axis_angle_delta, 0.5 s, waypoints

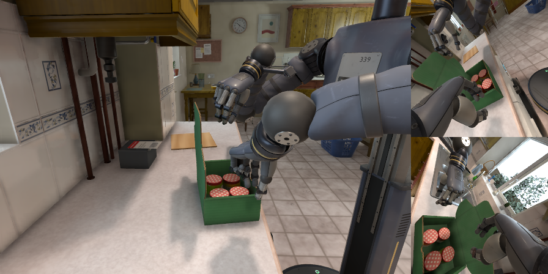R 471 -51 1142, 32 -2 -95, 76 61 24, 30, tips 15 24 125, 24 70 125, 6 69 125, -10 40 66, -21 39 59. L 475 149 1041, 0 -10 -99, 4 99 -10, 25, tips 15 -27 124, 24 -67 125, 6 -67 125, -10 -40 67, -22 -39 59. Base. Camera 680 547 1305, -22 -92 -32, -97 24 -1

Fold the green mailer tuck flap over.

right position: 1.3 0.7 3.5; rotation: 0.65 -0.09 -0.76 18.9; gripper: 3.0; thumb: 0.0 0.0 0.0; index: 0.0 0.0 -0.1; middle: 0.0 0.1 0.0; ring: 0.1 0.0 0.0; little: 0.0 0.0 0.0
left position: 0.1 -0.4 -0.1; thumb: 0.0 0.0 0.0; index: -0.1 0.0 -0.1; middle: 0.0 0.0 0.0; ring: 0.0 0.0 0.0; little: 0.0 0.0 0.0
base: 0.0 0.0 0.0
